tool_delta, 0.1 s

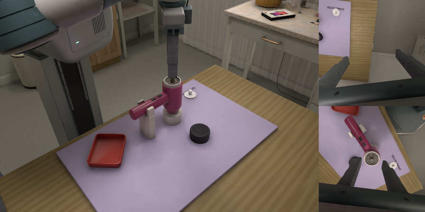R 25 363 614, 0 100 0, 0 0 100, 56. L 365 220 786, 0 100 0, 57 0 82, 128. Camera 568, -2 63 77, 100 3 0

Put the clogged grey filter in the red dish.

R500500518500500500476 L500500500500500500500
